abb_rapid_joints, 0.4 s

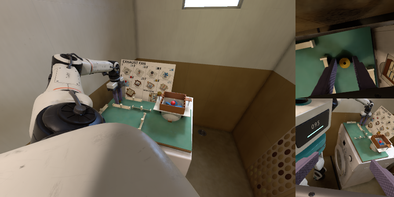R joints 93 54 -52 101 -35 92 -47, 335 -118 442, -26 77 -58, 92 38 8, 128. L joints 58 97 -84 56 -72 71 -91, 228 765 39, 0 0 -100, 73 68 0, 39. Torso joints 403. Base. Head 63 36. Camera 110 78 538, 37 72 -58, 89 -46 0
T_ROB_R: MoveAbsJ [93.4,54.4,-52.2,100.8,-35.2,91.7,-46.8], vmax, fine, tool0;
T_ROB_R: g_MoveTo 128.0;
T_ROB_L: MoveAbsJ [58.4,97.0,-84.2,55.7,-71.8,71.2,-91.0], vmax, fine, tool0;
T_ROB_L: g_MoveTo 39.2;
Set_torso [402.5];
Set_base [0.0,0.0,0.0];
Set_head [62.7,35.7];

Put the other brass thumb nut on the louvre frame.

T_ROB_L: MoveAbsJ [58.3,96.8,-84.5,55.6,-71.5,70.8,-91.1], vmax, fine, tool0;
T_ROB_L: g_MoveTo 0.2;
